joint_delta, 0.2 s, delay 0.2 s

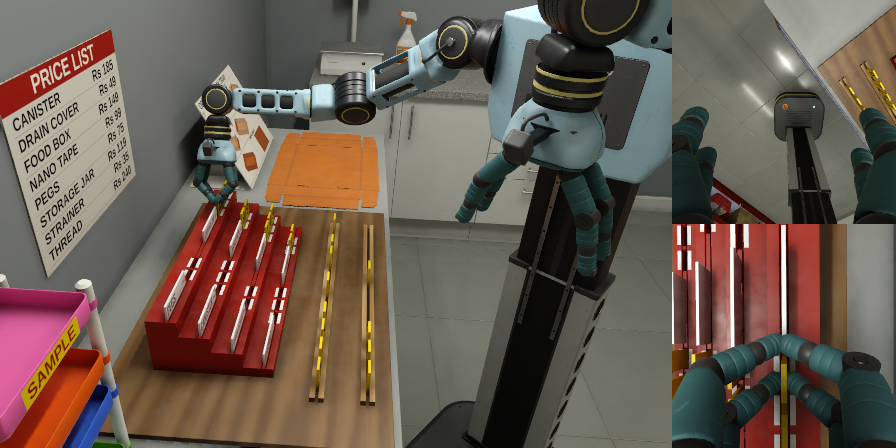R joints 11 52 26 52 60 -89 6, 400 -629 174, 30 25 -92, 64 -76 0, 0, tips 19 -6 127, 19 4 126, -19 7 130, -19 -7 130. L joints 118 25 -104 70 -66 97 -46, 539 134 492, 0 0 -100, 0 -100 0, 112, tips 19 66 131, 19 -66 131, -19 -66 131, -19 66 131. Torso joints 907. Base. Camera 1027 304 774, -64 -57 -51, -68 73 4

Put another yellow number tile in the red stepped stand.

R502500499496500501498507t500494503i500507503m500497499r500503499 L500499500499500500500500 B500500500
